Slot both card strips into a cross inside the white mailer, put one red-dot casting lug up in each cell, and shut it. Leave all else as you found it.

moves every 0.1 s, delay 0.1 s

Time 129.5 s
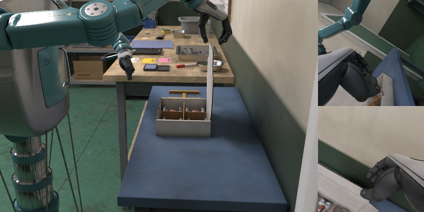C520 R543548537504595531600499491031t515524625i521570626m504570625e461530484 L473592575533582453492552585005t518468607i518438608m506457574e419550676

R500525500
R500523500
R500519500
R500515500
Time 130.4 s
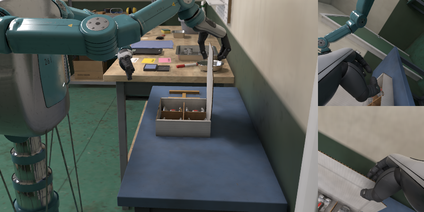C520 R543561537504595531600499491031t515524625i521570626m504570625e461537482 L473592575533582453492552585005t518468607i518438608m506457574e419550676

Rt500506500
Rt500505500i500493500m500495500
Rt500505500i500493500m500495500
Rt500505500i500493499m500495500
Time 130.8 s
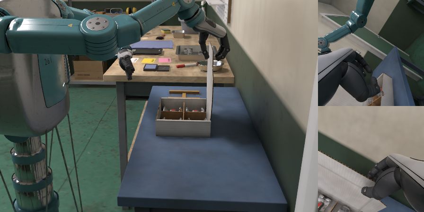C520 R543561537504595531600499491017t515531625i521561626m504564625e461537482 L473592575533582453492552585005t518468607i518438608m506457574e419550676

Rt500505500i500493499m500495500
Rt500505500i500494500m500495500
Rt500505500i500495500m500495500
Rt500505500m500495500
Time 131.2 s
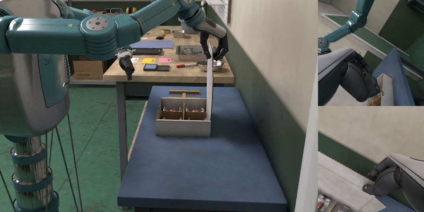C520 R543561537504595531600499491004t515537625i521554626m504557625e461537482 L473592575533582453492552585005t518468607i518438608m506457574e419550676

R500500500500500499500t500501500i500498500m500495500
R498501500499500490500t500506498i500495498m500499499e498508482
R495502500498500480500t502518492i499487494m501496497
R492502500498500473500t504530486i498480490m501493495
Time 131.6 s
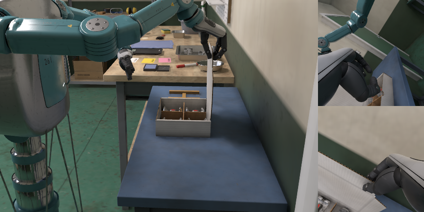C520 R543561537514595529599488491000t515538625i521552626m504553625e460541475 L473592575533582453492552585005t518468607i518438608m506457574e419550676

R490503500498500469500t504531484i497477488m501492495
R490504501497500468500t503530485m500492496
R490505501497500468500
R490507501498499468500t503529486
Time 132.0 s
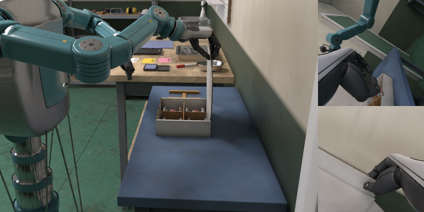C520 R540562538553581526584447492000t516541624i521553626m504553624e455554465 L473592575533582453492552585005t518468607i518438608m506457574e419550676

R490509500498499468500e484537492
R491511500497500467500e483537498
R492514500497501467500e483536503
R492519500497501470500e483533507
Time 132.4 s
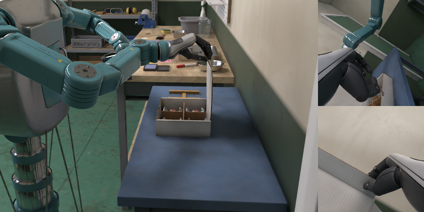C520 R536563538584549524551414495000t516541624i521553626m504552624e448569463 L473592575533582453492552585005t518468607i518438608m506457574e419550676

R493525500497500473500e486528511
R497528500498500479500e491520514
R502528500498500485500t502526487i497474487m501490495e496512515
R504520500498500492500e499506511
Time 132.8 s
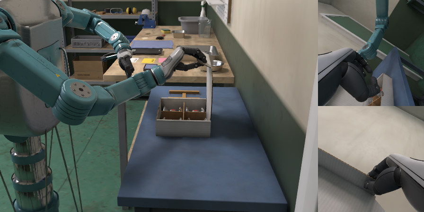C520 R534569538596516523517401498000t516543623i521554626m503555625e444577468 L473592575533582453492552585005t518468607i518438608m506457574e419550676

Re500503505
hold
hold
R503505499500501505500t502521490i498481491m501491496
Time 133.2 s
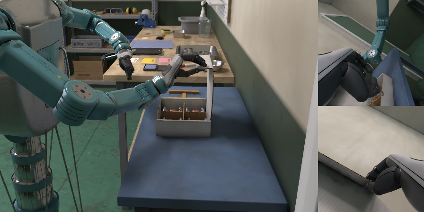C520 R534571538597510523511401499000t515541624i522553626m503555625e444578469 L473592575533582453492552585005t518468607i518438608m506457574e419550676

R502501499500501508500t501507498i499493498m500497499
R502497499500501510500t500499500i501500500m500501500
R502494499500501511500i501501500m500502500
R503492499501500512500t500499500i500502500m500502500
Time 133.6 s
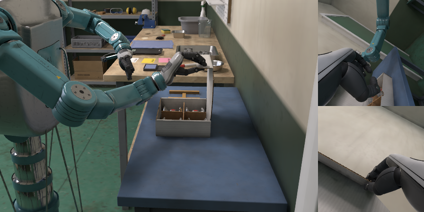C520 R534570538595519523520402498001t515540624i522555627m503556625e444577466 L473592575533582453492552585005t518468607i518438608m506457574e419550676

R503491500501500512500t500498500i500501499m500502500
R499490500501501512500t500494500i500507500m500505500
R493489500501500512500t500488500i500513498m500511499
R485484500501500512500t500484500i500517497m501515500e504489490
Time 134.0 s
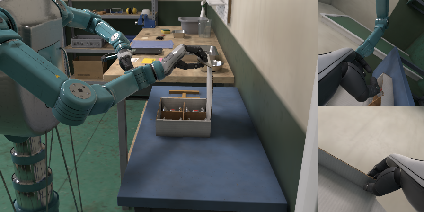C520 R533566538591535523537407496009t515536624i522561626m503561625e445575464 L473592575533582453492552585005t518468607i518438608m506457574e419550676

R478480501500500511500t500485500i500513499m501513500e505487489
R478480498498500510500
R483481493495499510500i499502501m500502500
R492480485492497514500
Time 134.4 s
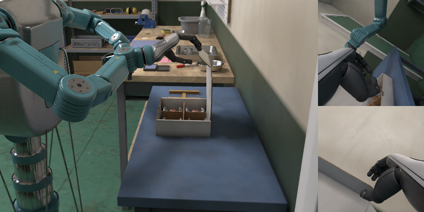C520 R525559538584549523551414497040t515520624i522576625m504575625e447569458 L473592575533582453492552585005t518468607i518438608m506457574e419550676

R498480479490495517500i500499500
R499478475489492519500e503452470
R498478474489490519500e499449469
R498480476490490516500
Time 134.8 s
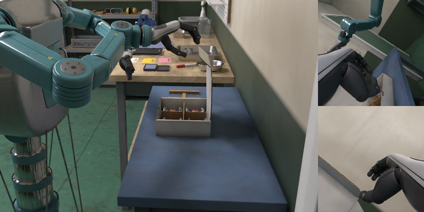C520 R523551529567571520570430515041t515519624i521575625m504575625e448550447 L473592575533582453492552585005t518468607i518438608m506457574e419550676

R499486480492491512500
R500491488496495507500
R500497496499498503500
hold
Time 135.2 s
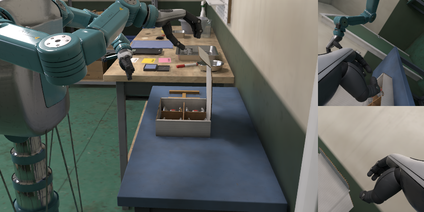C520 R522546522554582519577442528041t515519624i521575625m504575625e446542442 L473592575533582453492552585005t518468607i518438608m506457574e419550676

hold
Rt501500500i500501500
Rt515505501i500511500m500505502
Rt541526493i502533496m500521503
Rt551548477i504555482m500554494
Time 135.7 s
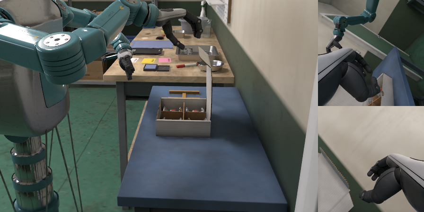C520 R522546522554582520577443528044t524522625i521582625m504578626e446542442 L473592575533582453492552585005t518468607i518438608m506457574e419550676

Rt536562461i504549477m500567479
Rt500563455m501546480
Rt485541470i501511490
Rt489516488i501508492m500509491
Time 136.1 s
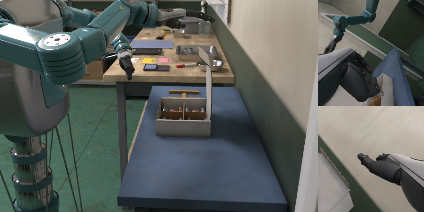C520 R522546522554582520577443528032t569594579i526637603m504645610e446542442 L473592575533582453492552585005t518468607i518438608m506457574e419550676

Rt492504500m500507493
hold
Lt500504504i499496506m499500505
Rt498501499 Lt500515514i497483515m499496521
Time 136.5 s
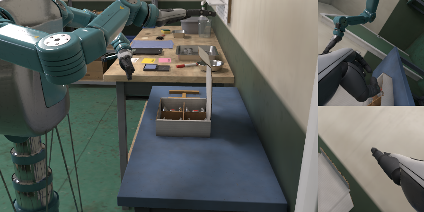C520 R522546522554582520577443528030t557603575i526643597m504653602e446542442 L473592575533582453492552585006t518468607i518437609m506457574e419550676

Lt499530517i499469516m498475542
Lt498537511i502465508m497452543
Lt499528503i504479501m499444527
Lt498515499i505489498m500466510
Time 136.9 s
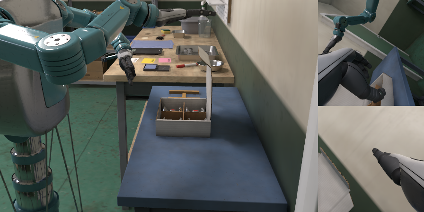C520 R522546522554582520577443528029t555604574i526644597m504653602e446542442 L473592575533582453492552585076t517503625i517400626m503423622e419550676

Lt499506499m501481501
hold
R500501500501501501500 L503499501500499501500t499496501i501506501m500501499
R502506504507505503500 L516497504498492504500t500490501i500513501m500510499
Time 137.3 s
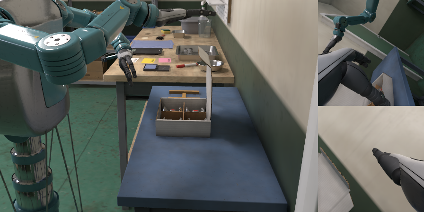C520 R522546522554582520577443528029t555604574i526644597m504653602e446542442 L473592575533582453492552585096t516512623i521395624m504395626e419550676

R504512507514510506500 L529494508496485507500t500488501i500515501m500511500
R506516508517512508500 L536492510495482508500t500488500i500512500m500512500
R506515508518511508500 L537492510495482508500t499489500i500512500m500512500
R505514507518511508500 L536492509495482509500t500488500i500512500m500512500e507511495
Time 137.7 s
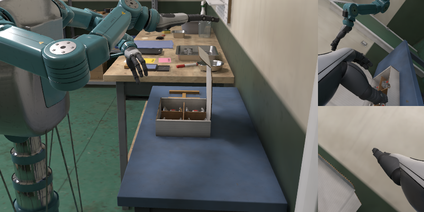C520 R523551525550582529584447506029t555604574i526644597m504653602e448549447 L486589578534583455470555578071t515497624i521412625m504409625e422549675

R506516507521512511500e503517512 L542491512494478511500t500488500i500511500m500512500e506522492
R508517507525512514500e502517513 L551490517492473513500t500489500i500505500m500505500e509527488
R509516505527511516500 L556487522491470514500t500497500i500503500m500505500
R508514502528509518500 L555486524490470516500t500497500m500503500
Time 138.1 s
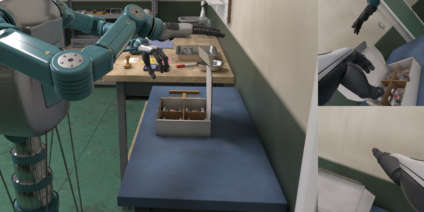C520 R526557529542577548591465476029t555604574i526644597m504653602e449557452 L505585584534585459437553557046t515484625i521424625m504421626e427558671

R508513500529507518500 L549485528488471518500i500503500m500502500
R508513496529506517500 L543484531487472519500t500490499i500507499m500504499
R507515492529507515500 L539483533485475521500t500499500i500501500m500501500
R506517487530508514500e485522494 L538481532482480522500i500497500
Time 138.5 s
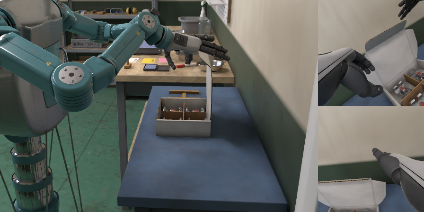C520 R529562529531560574591504459029t555604574i526644597m504653602e446565454 L525579596528586456409538517036t515479624i521429625m504425625e435561665

R505518483529508511500e482522491 L537480524481486520500
R504518481526508508500 L536481515482492516500i500498500
R502516484521507506500 L532488504484496512500
R500513490517506505500 L526496496487498509500
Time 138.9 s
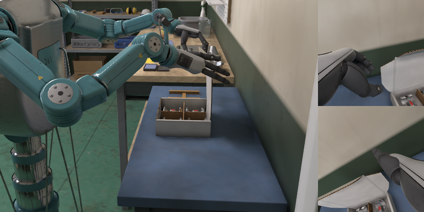C520 R531569523533531589583535457029t555604574i526644597m504653602e438575451 L540571604513577438401511493041t515481624i521425625m504425625e446559657

R497509502512505503500 L516505490492499505500
R494505512507503502500 L508511487497500502500
R495502511 L503511490
R499500504501500500500
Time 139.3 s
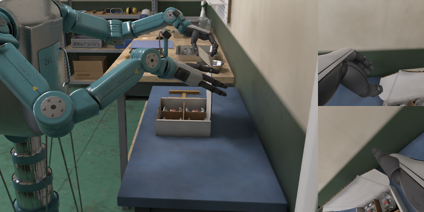C520 R529572524537518591579545459029t555604574i526644597m504653602e436580453 L546573599508571430400503492041t515481624i521425625m504425625e450560651

R500500500
R500500500
L500501499
R498500505 L500508492
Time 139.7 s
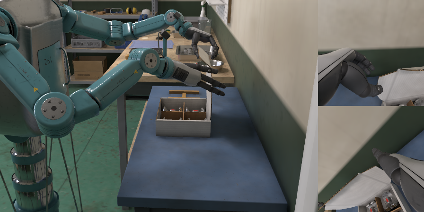C520 R529572524537518591579545459029t555604574i526644597m504653602e436580453 L546574598508571431400504492041t515481624i521425625m504425625e450561651

R496500509 L501517484
R495500511 L502519482
R496500510 L502516484
R497501506 L501510490
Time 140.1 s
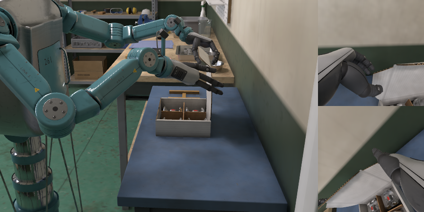C520 R528572528537518591579545459029t555604574i526644597m504653602e436581455 L546580592508571431400504492041t515481624i521425625m504425625e451564648

L500504496
hold
hold
Lt500497500i500502500m500503500
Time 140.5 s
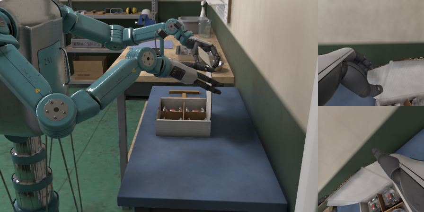C520 R527572529537518591579545459029t555604574i526644597m504653602e436581456 L546582591508571431400504492041t515481624i521425625m504425625e451565647

Lt500494500i500505500m500505500
Lm500505500
Lt500495500i500505500m500505500
Lt500496500i500505500m500505500
Lt500496500i500505500m500505500
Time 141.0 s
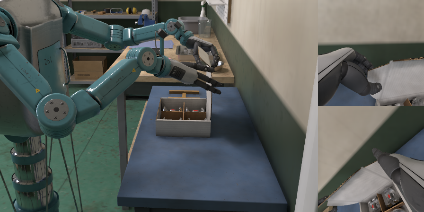C520 R527572529537518591579545459029t555604574i526644597m504653602e436581456 L546582591508571431400504492029t515475625i521431625m504431625e451565647

Lt500495500i500505500m500505500
Lt500495500i500505500m500505500
Lt500495500i500505500m500505500
Lt500495500i500505500m500506500
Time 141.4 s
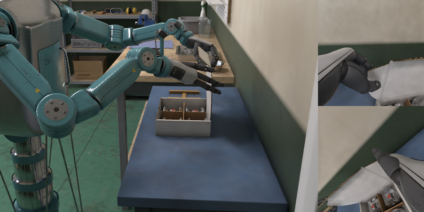C520 R527572529537518591579545459029t555604574i526644597m504653602e436581456 L546582591508571431400504492017t515469625i521437625m504438626e451565647

Lt500495500i500505500m500506500
Lt500495500i500505500m500506500
Lt500495500i500505500m500506500
Lt500495500i500506500m500501500
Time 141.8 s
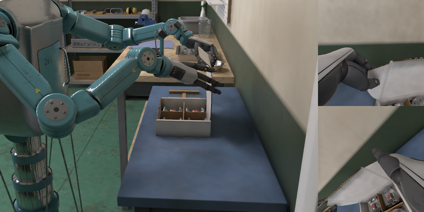C520 R527572529537518591579545459029t555604574i526644597m504653602e436581456 L546582591508571431400504492005t516464625i521443626m504445626e451565647

Li500506500
R498500503 L499500500500497500500t500495498i500502498m500503498
R495500506 L497501500500495500500t500491496i499504497m500506497
R492500507 L494501499500491500500t501487495i499506496m500507497
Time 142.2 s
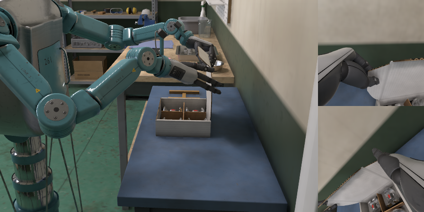C520 R527572530537518591579545459029t555604574i526644597m504653602e435582456 L546582591510571431401504489000t515461625i521447625m504445626e450565648

R490500507 L492501499499487500500
R488500507 L489501498499482500500m501507497
R486501509 L488501496499478501500t502489496
R485500513e497505503 L487501492499475501500
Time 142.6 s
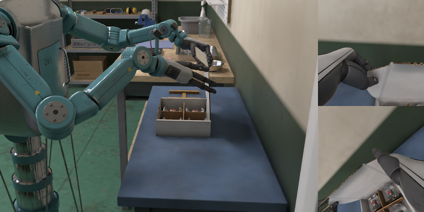C520 R522572532538518591579545458031t555604574i527645596m505655600e434584457 L543582591525571434405504468000t514460624i520448624m504445626e446568651

R485500517e499504505 L487501488499473500500
R486500520 L487501484499472500500m500510495e507517476
R488500523i501495506 L489500482498472500500e512515468
R492499524 L491500480498474500500t506493498m500512495e515513462
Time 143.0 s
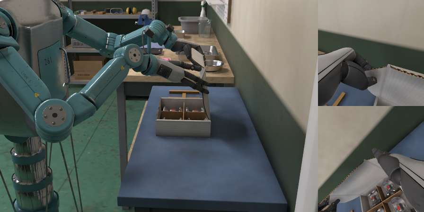C520 R517573536540519590578544456034t555604574i526648592m504658596e433586459 L539582588549570449426503433000t513458623i521446625m504443626e448575642

R497500520i501495506m500494507 L494500481499476500500i500510497m500510496e516510460
R499500514i500496504m500494507 L497500482499479501500e516506462
R499500511m500494507 L498500484499483501500t503491497m501506497
R500500509m500494507 L499500489500490501500i499509496
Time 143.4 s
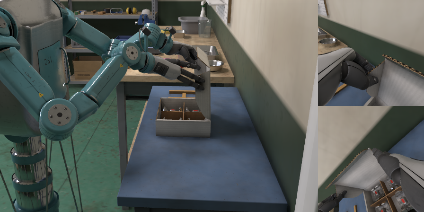C520 R516572543539519590579544457030t555604574i528644596m505654601e434587463 L537582583564569467453501412000t516460624i521444626m504448625e453578628

Ri499497504 L500500492
Ri499496504
Ri499497503 Li499511496m500504498
hold
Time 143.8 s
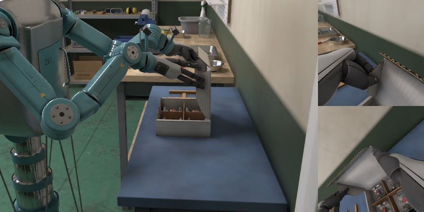C520 R516572544538519590579544457028t555604574i527642598m505652603e435587464 L537582582566570471459502409000t517460624i521443626m505448625e454578625

Ri499498503
Lt501489496i500513495
R496500502i499499502m499497503 L497501496499502499500t501487495i499515494m500505497
R493501501i499499501 L494502496499502498500i499515494
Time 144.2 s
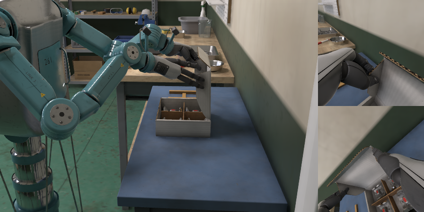C520 R516572544538519590579544457028t555604574i527642599m505652603e434587464 L537582582566569471459502409000t517460624i521444626m504448625e454579626

R490503501 L490504496500501496500
R487505502m500498502 L487506496500501495500t501487495
R484507502i500499500m500499501 L483509497499502493500i499513495
R482509502 L480511497499502492500
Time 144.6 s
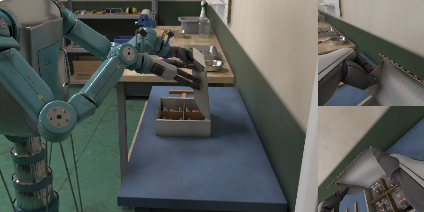C520 R511574544538518591579544458028t555604574i526642598m504652604e431590463 L533583583571564471459504409000t516459624i521444626m504448625e449583629

R480512502i500499500 L479514497500502492500t500487495i499514495
R480514502i500499502m500500501 L479517497500502491500e480512513
R481516502 L479519498500503491500e479510515
R482517502m500499501 L480521498500505491500e477509516
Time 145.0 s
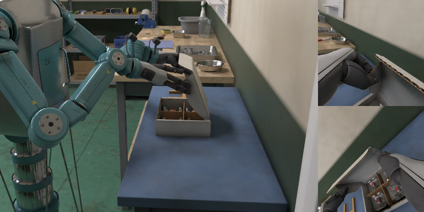C520 R503579545538518591579544458029t555604574i526643597m504653603e424594462 L525588583579553470459509409000t516459624i520444626m504448625e441588635

R484518501i500499501m500496504 L483522499501506491500e476508517
R485518500500499500500m500500499 L484523499501507491500e478506517
R487518497i501500500e484505491 L487523499502508492500
R489518494i501501499m500503496e484503488 L490522499503508493500
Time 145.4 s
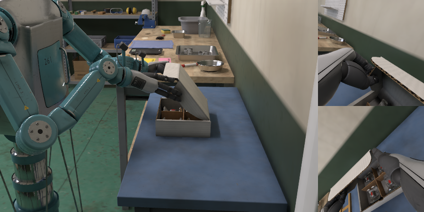C520 R497586545538519590579544457027t555604574i526642598m504650606e417598460 L518595584584541464455516412000t517459624i520444626m504448625e431590642

R491515489m500502496e485501486 L492519499503507495500
R492511485500499500500i500501499m500502495e487499483 L495516498502506497500
R486495485493493496500 L498510497501505499500
R479480487484486491500m500502497 L499507497501503500500t499487495i500513495m500504499
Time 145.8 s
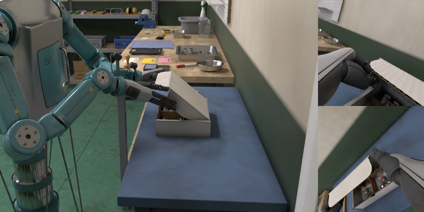C520 R492591540537520591580543458029t555604574i527643597m504652604e412596452 L515600585585534459450523416000t517460624i520444626m504448625e427590646

R475472490480481489500m500501499
R472473494479477489500m500500501
R473479501480474490500
R475487508482471490500
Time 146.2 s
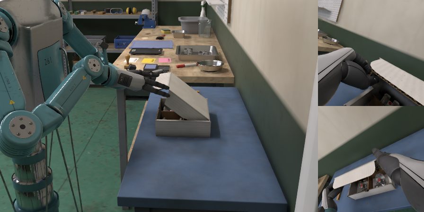C520 R480581537515542590595519475030t555604574i527644597m504653602e419582438 L515601585585534459450524417000t517460624i520444626m504448625e427590646

R480499517484468489500 Lt498487495m501504498
R486509524487468487500e523476499
R492516524490472488500e521484505
R495520520492477489500
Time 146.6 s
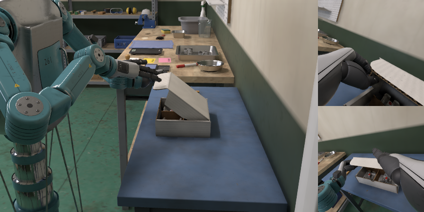C520 R471583545487560579599501516030t555604574i527644597m504653602e428572437 L515601585585534459450524417000t517460624i520444626m504448625e427590646

R498521513496486493500
R501518505499494497500 Lt497487495
R501511501
R500505500
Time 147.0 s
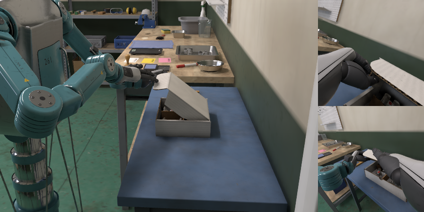C520 R470591549479566572594494533030t555604574i527644597m505653602e430573439 L515601585585534459450524417000t517460624i520444626m505447625e427590646

hold
hold
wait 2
R501500499m499500501
hold
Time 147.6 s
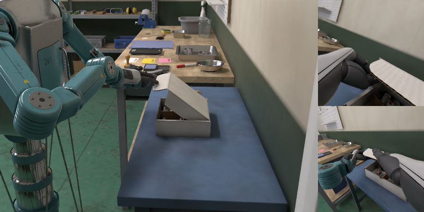C520 R470591549479566572594494533030t555604574i527644597m505654601e430573439 L515601585585534459450524417000t517460624i520444626m505447625e427590646

Lt496487495i500514494
Rm498499500
Rm498500500
Rm498499500
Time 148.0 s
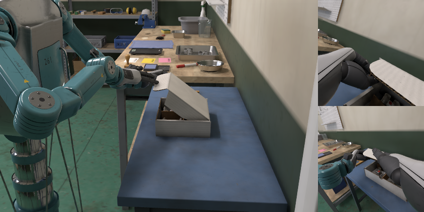C520 R470591549479566572594494533029t555604574i527644597m505653603e430573439 L515601585585534459450523417000t516460624i521444626m505448625e427590646

Rm499501498
L500500500500500500500
hold
hold
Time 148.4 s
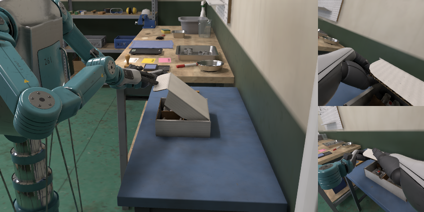C520 R471591549479566572594494533029t555604574i527644597m505652604e430573439 L515601585585533459451523416000t516460624i521444625m505448625e427590646

Rm498502496
Rm498502496 Lt496487495i499513495m500503499
Rm498502495 Lt498494498i500506498m500501499
Lt500501500i500499500m500499500
Rm499502494
